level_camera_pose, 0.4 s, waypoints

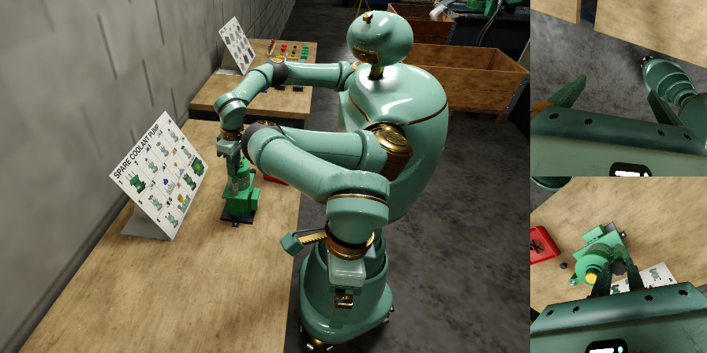R -89 611 802, 0 100 0, -41 0 -91, 25. L 126 493 307, 0 100 0, 10 0 99, 110. Base. Camera 853, 1 63 78, 100 -2 0
R478653450500600500459500409025 L532623327500600500510500599110 B500500500

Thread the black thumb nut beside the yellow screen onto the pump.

R477653450500600500403500477000 L531623327500600500510500599110
